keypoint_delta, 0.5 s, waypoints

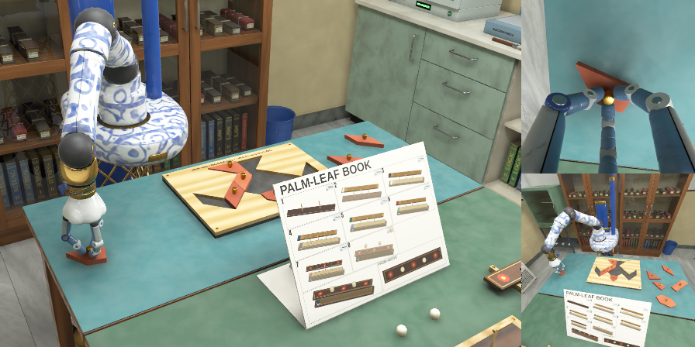R -356 818 1055, 0 100 0, 97 0 25, 13, tips 0 -14 146, 14 8 146, -12 7 147. Base. Camera 849, 2 50 87, 100 -4 0

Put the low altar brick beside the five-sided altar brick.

R500501500513499503487499497t500520489i477487485m524486483 B500500500
